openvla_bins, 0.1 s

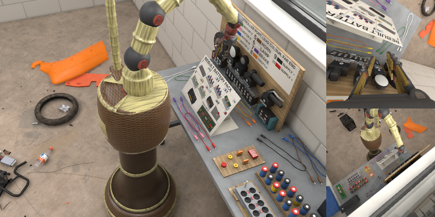R 351 -324 1960, -11 52 85, -70 -65 30, 40. Base. Camera 1483, 1 -69 -72

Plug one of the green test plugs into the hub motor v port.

127 120 136 123 148 142 77 128 128 128
